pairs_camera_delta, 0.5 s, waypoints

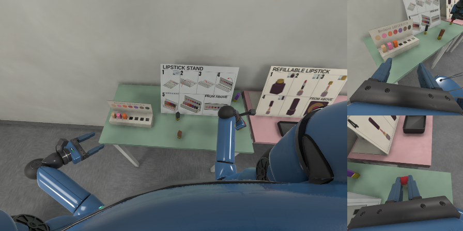R 388 47 826, 65 25 72, 23 83 -50, 18. L -373 122 707, 59 -34 73, 68 70 -22, 69. Base. Camera 797, 0 -51 -86

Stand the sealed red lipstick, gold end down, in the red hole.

R: position x=-43 y=-41 z=-60 rotation rx=+2.8 ry=-3.1 rz=-0.5 grip=-7 | L: position x=+0 y=+0 z=+0 | base forward=+0 left=+0 turn_left=+0.0
